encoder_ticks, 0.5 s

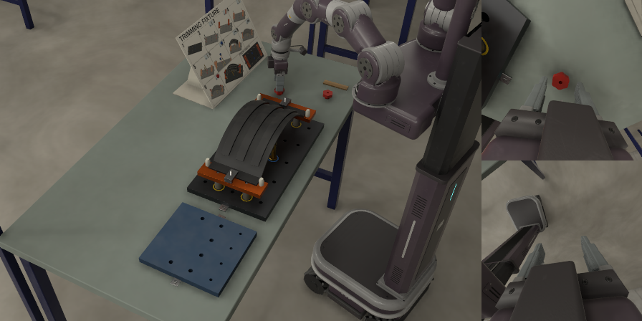R joints 87 -5 24 127 0 33 -87, 77 -442 301, 0 -1 -100, 0 -100 1, 74. L joints -18 66 24 52 0 38 64, 536 31 52, 0 0 -100, 71 -71 0, 56. Torso joints 833. Base. Camera -531 1424 1320, 48 -53 -69, -74 -67 0
3033,1994,2326,3493,2049,2422,1064,74,1839,2800,2316,2638,2044,2483,2772,56,833,0,0,2048

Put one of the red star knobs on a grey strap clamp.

3033,1994,2326,3493,2050,2422,1063,74,1833,2860,2309,2602,2043,2468,2790,56,833,0,0,2048
